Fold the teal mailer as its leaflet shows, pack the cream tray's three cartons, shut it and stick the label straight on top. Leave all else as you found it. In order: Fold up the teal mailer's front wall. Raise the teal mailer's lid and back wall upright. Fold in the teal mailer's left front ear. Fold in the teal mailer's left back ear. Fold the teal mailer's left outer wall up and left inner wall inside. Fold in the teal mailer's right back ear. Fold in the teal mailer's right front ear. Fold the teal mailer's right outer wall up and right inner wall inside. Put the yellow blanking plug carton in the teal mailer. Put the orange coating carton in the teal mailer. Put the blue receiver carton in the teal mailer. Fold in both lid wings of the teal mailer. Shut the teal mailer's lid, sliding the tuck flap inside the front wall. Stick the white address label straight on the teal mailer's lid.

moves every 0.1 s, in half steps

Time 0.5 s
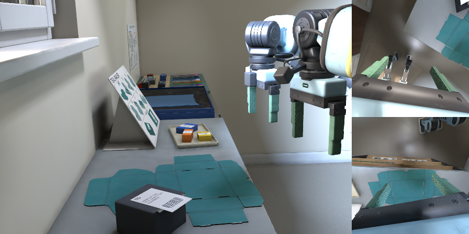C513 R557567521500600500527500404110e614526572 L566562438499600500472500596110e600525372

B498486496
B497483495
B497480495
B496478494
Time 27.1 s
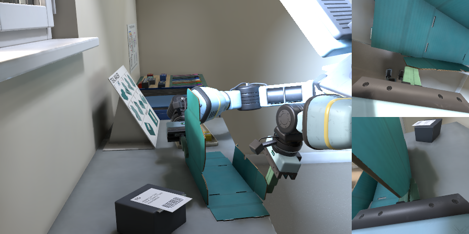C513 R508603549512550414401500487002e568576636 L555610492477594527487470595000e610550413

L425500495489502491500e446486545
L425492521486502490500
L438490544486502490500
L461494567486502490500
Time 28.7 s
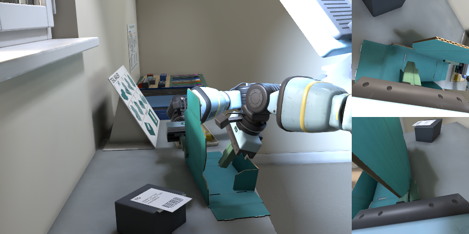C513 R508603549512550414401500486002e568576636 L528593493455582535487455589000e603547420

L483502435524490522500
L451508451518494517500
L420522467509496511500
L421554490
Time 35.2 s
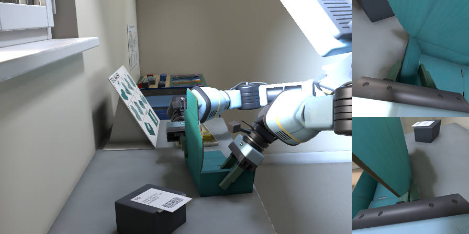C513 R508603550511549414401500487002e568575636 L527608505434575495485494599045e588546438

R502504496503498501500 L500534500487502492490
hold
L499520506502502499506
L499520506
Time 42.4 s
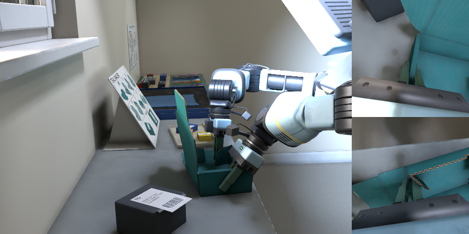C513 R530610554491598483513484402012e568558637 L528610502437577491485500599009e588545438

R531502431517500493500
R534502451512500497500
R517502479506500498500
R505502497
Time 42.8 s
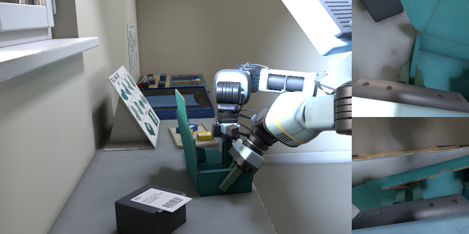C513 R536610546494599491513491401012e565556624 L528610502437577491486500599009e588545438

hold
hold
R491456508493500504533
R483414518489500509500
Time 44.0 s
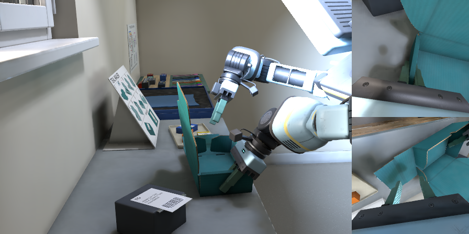C513 R529583572459583462511463408045e584554661 L528610501435576504486484598009e592549431

R484480573475510524500 L499514496516498506500
R486498572477508520500 L499514496512500504500
R484530570479506512500
R483556569480504506500
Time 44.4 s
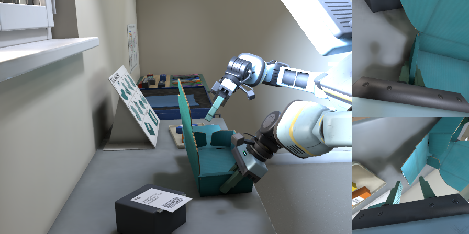C513 R525584590444567451512448416045e600560676 L528610501434575511487474596009e595551427

R482574567481502503500 L499514498499500503500
R483574564482502502500
R488546539490502499500
R494516513
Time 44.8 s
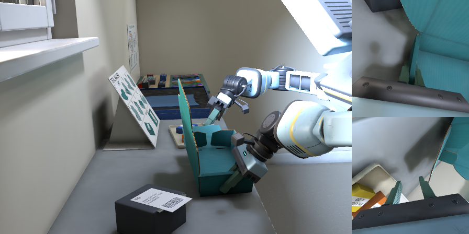C513 R523596601443561445512440421045e612567682 L528610501434575511487474596009e595551426

hold
hold
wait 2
R499502498
R498502497
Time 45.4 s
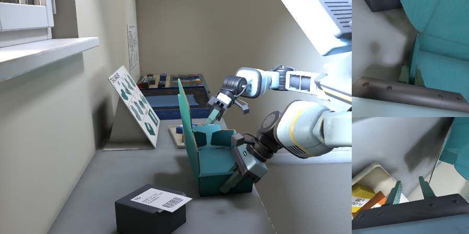C513 R523596601443561445511440421045e612567682 L528610501434575511487474596009e595551427

hold
hold
hold
R502512484503500501500
R504520466
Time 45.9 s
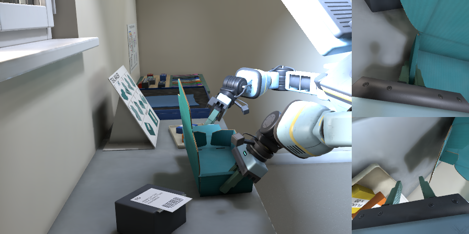C513 R523597599443562446512441420045e611567682 L528610501434575511487474596009e595551427

R508518454
R507504452
R503466457e469484482
R497432463
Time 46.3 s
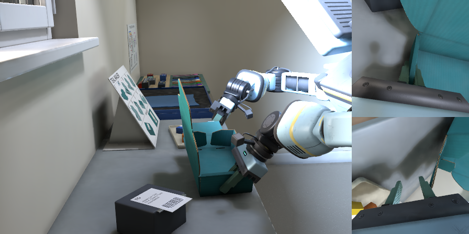C513 R524596589443562446512441420045e605566679 L528610501434575512487474596009e595551426

R494436463497500499500 L499514498494498502500
R489460462494500499500 L499514498487498502500
R484486462490500499500 L498516501480500499500
R482504459486500497500 L498516501476500499500
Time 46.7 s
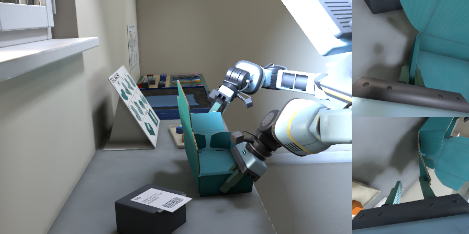C513 R522587581443560443511438423045e598564675 L528610501435576506486480597009e593550429

R483516453486500497500 L498516501476500499500
R483520449484500498500 L498516501476502499500
R487518441 L500516500480502499500
R491514436494500499500 L499516498486502500500
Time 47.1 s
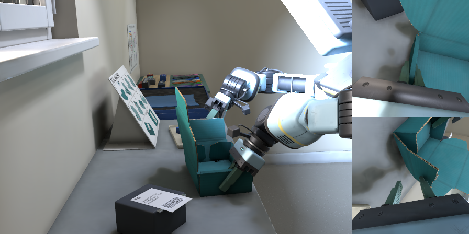C513 R519590570444555438510430429045e591567669 L528610501437577493485497599009e589547436

R495512431500500500500e456502455
R496516433503500501500e455500451 L501516497497502502500
R497526442506500501500
R497536459510500501500
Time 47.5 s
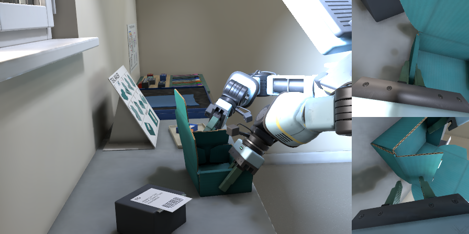C513 R519593557444555438511430429045e582568660 L528610502437577491485500599009e588546438

R491536479514500503500 L499516498
R490532492521500503500
R492534496542502506500
R497536495563502508500
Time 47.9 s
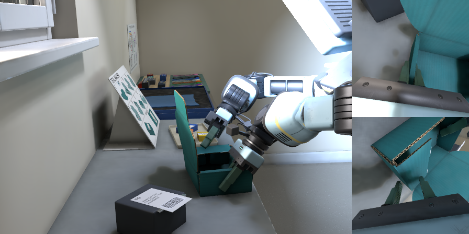C513 R517599553443562446512441420046e577568653 L528610502437577490485501599009e588546438

R498542494574500511500e451452412
R499550496574500511500
R497548499559500509500
R498538501535500506500
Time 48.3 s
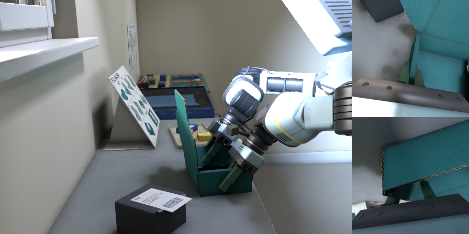C513 R518608551437576482515489402045e568560635 L528610502437577490486501599009e588546438

R497522502516500502500
hold
hold
hold
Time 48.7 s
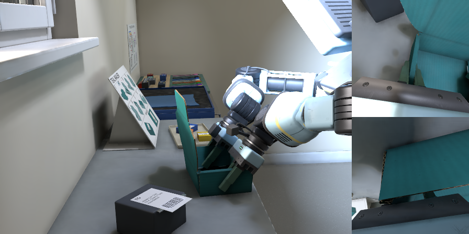C513 R518610552437577490515500401046e567559633 L528610502437577490485501599009e588546438

R496514508499502503460
R496514515499502503460
R494514521498502501460
R493512522499500503490
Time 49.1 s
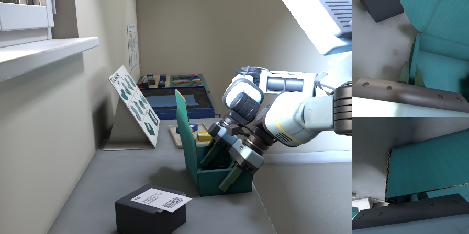C513 R518610553438578491514500401025e567560634 L528610502437577490486501599009e588546438

R493512514501498504490
R494514506501498504491
R494514509501502504484
hold
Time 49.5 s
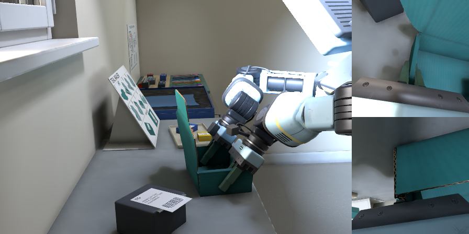C513 R517610555438578491514500401009e568559636 L528610502437577490486501599009e588546438

hold
hold
R493512490 L498514482
R493508476 L498510468
R492506467 L494508458
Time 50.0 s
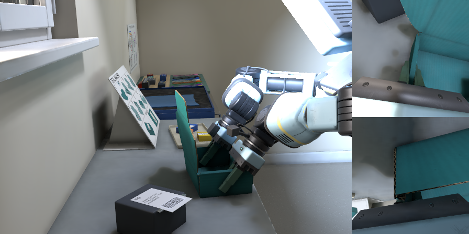C513 R517610553438578491514500401009e567559633 L528610500437577490485501599009e589546436

R492504467 L495506460
R494506480 L497508473
R495510496 L498512487
R497512502 L498514494
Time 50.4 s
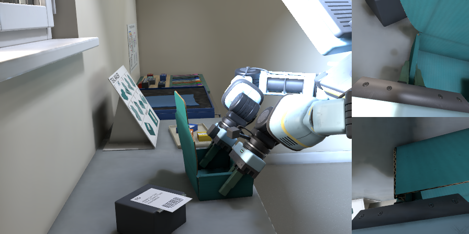C513 R517610548438578491514500401009e566560629 L527610495437577490485501599009e591546433

hold
hold
R497516502499500506508 L498518494502502503508e502506496
R497520502 L498522494
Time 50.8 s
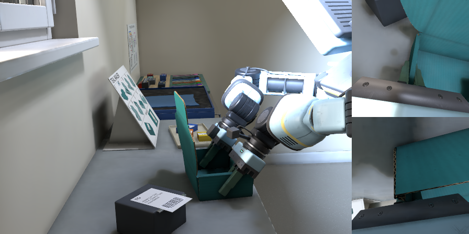C513 R516610548438578491514500401009e565560629 L527610495437577490485501599009e591546433

R497526502 L498526494501502502500
R497528502 L498530494
R497530502 L498532494
R497532502 L498534494
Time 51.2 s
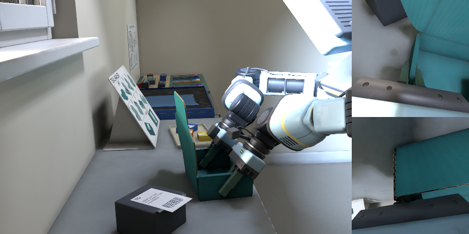C513 R516610548437577491514500401009e565560629 L527611495437577490485501599010e591546433

hold
hold
hold
R497536502501498502511 L498538494501502502511
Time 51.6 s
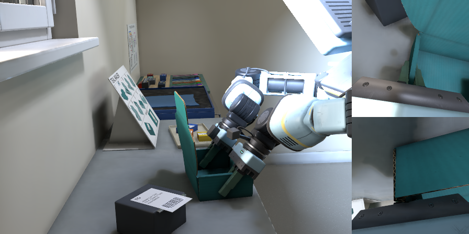C513 R516610548437577491514500401011e565560629 L527611495437577490485500599010e591546433

R497540502 L498540494
L500540493
hold
hold
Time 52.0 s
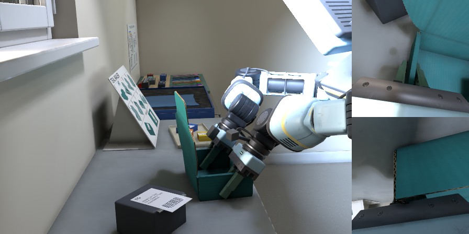C513 R517611548439579491514500401020e565560629 L527611495438578492486499599021e591546433

L497536492
R495534503498500508500
hold
hold
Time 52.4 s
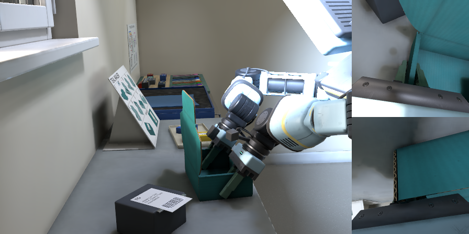C513 R517611548439579491515499401020e565560629 L527612495438578492486499599021e592546433

hold
hold
R499488503500500507540 L503488493497500507510
R505442504500500507540 L508442494
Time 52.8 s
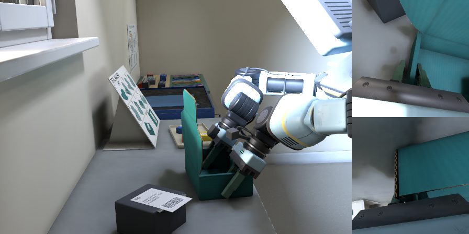C513 R517609548440579492514500401033e566560629 L528609495439579492486499599031e592546432

R507398503498500511540 L509400496e527448489
R517394511499500506538 L524392496499502503500
R512438554501500494500 L553412479508504487500
R506484599501502483500 L583436459518506473500e571504426
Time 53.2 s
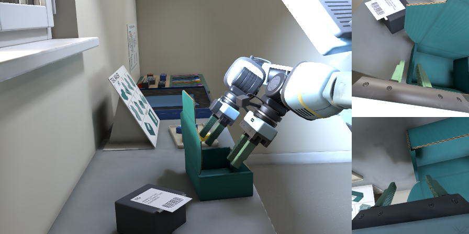C513 R520592557440580492514500401078e569550634 L536588491442582496487496599031e600536427

R503504620502504477500 L599444451521508467500e576534416
R507502623502502477500 L606444446523508466500e578536426
R507502623502502477500 L606444446523508463500e579526438
R508504624503504476500 L599446451522508464500e567526453
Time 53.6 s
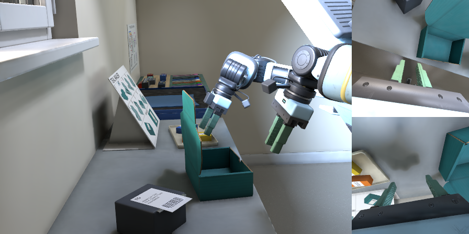C513 R521592584454589494512499401078e579552655 L559576480465593513490483598031e617542411

R505506624503504476500e553502565 L562466471513506477500
R505504624503502476500 L522492490
R504502622504502478500
R507504623504504478500
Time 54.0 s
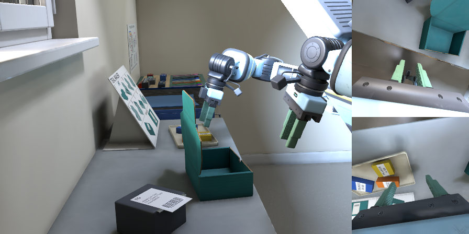C513 R523593611470595497510500401078e590553668 L564573477472594517490480597031e622544408

R509504621503504476500 L500500500502500499500
R506502614503504479500
R503502570501502487500
R501502523
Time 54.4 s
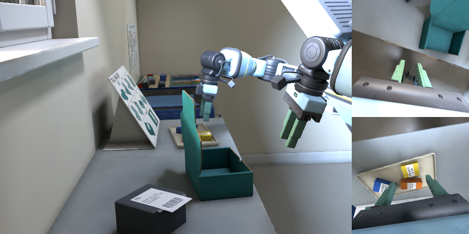C513 R524593630482598497508499400078e597556673 L564573477472594518490479597031e622544408

R500500500502500499500
hold
R499506498
R497532495e500504500
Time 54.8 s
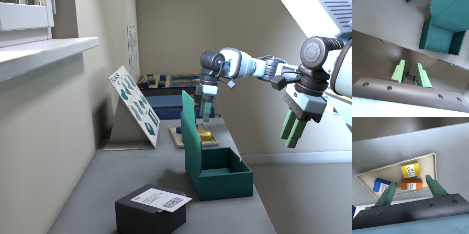C513 R524594630483598498508500400078e597556673 L564573477472594518490479597031e622544408

R493558490500502500500e497510499
R493564490
R497558495
R499550498
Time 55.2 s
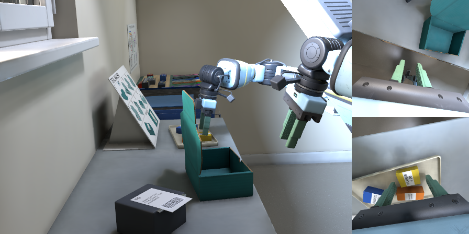C513 R523608628483598498507500400078e596559673 L564573477472594518490479597031e622544408

R500544500
R500528500
hold
hold
hold
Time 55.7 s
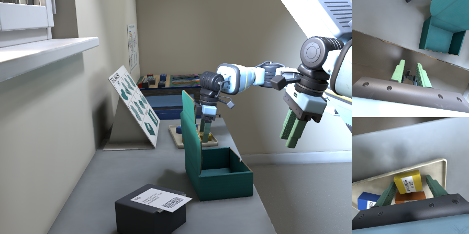C513 R523612629483598498507500400078e597561673 L564573477472594518490479597031e622544408

hold
hold
hold
R501500502
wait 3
R500500500500500500474
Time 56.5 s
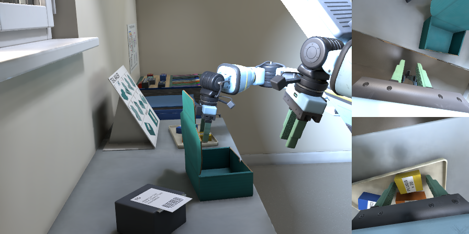C513 R523612629483598498507500400078e597561674 L564573477472594518490479597031e622544408

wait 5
R500500500500500500495
hold
hold
hold
hold
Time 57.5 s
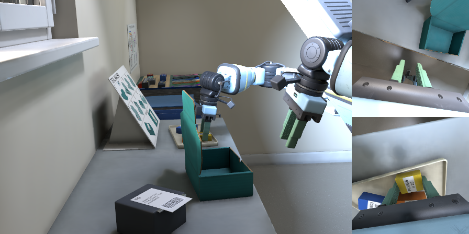C513 R523612629483598498507500400056e597561674 L564573477472594518490479597031e622544408

R499450496
R498408487502500499500
R498418451504498499500e471462471
R497454416506498498500
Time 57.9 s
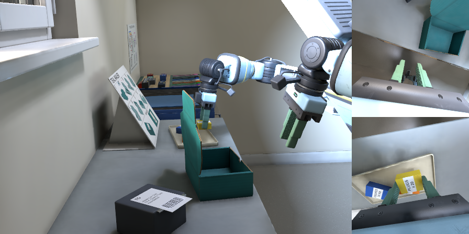C513 R523600626483598499507500400056e594556671 L564573477472594518490479597031e622544408

R494476393506498498500
R493486382506496498500
R496490378506496498500
R497488377503496501500e446476418
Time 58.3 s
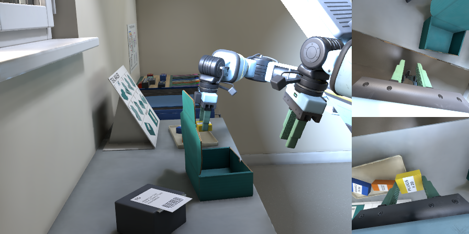C513 R522595599484599504510506401056e580551655 L564573477472594518490479597031e622544408

R497488377498496501500
R499486376494494502500
R499488376489494502500
R500488373488494503500
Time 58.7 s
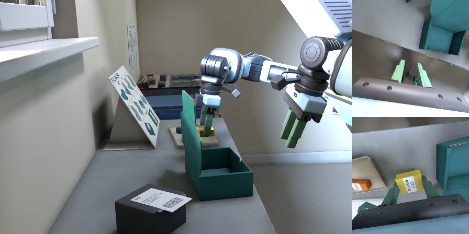C513 R521592571483599500514502401056e570548637 L564573477472594518490479597031e622544408

R501492375491496504500
R503494375494498502500e478488402
R507498377500500500500
R510502388504500499500
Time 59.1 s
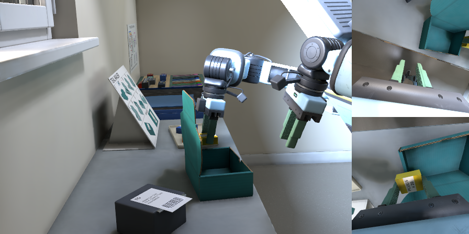C513 R522590544482598496516499401056e565546615 L564573477472594518490479597031e622544408

R507504431
hold
R499500503
hold
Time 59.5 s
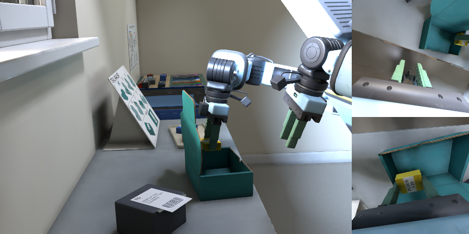C513 R523591535483598497516500401056e564546606 L564573477472594518490479597031e622544408

R502508499
R502542496500502500500
R502578496
R501586497500502500500
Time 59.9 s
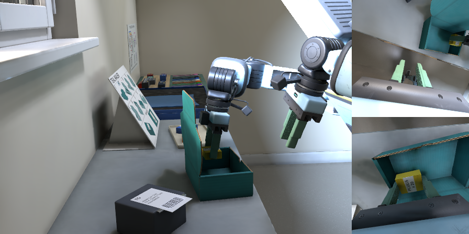C513 R523600534483598497515500401056e563551607 L564573477472594518490479597031e622544408

R499572498
R500554500
R500536500
R500518500
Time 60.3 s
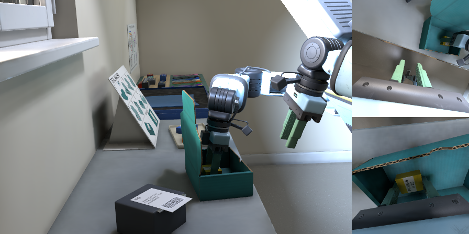C513 R523612534483598497514500401056e562557607 L564573477472594518490479597031e622544408

hold
hold
R500500500
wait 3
R500500500500500500510
R500502500
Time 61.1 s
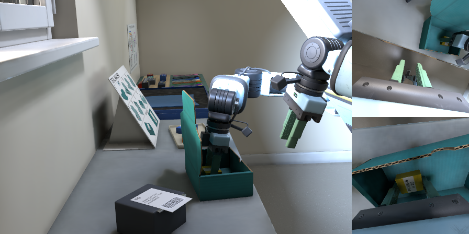C513 R523613534483598497514500401057e562557607 L564573477472594518490479597031e622544408

R500504500
hold
R500486500
R500450500
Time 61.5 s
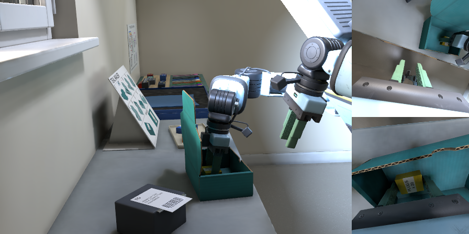C513 R523612534483598497514500401066e562557607 L564573477472594518490479597031e622544408

R500418500
R500408500
R500422522500512500500
R500456572500538500500
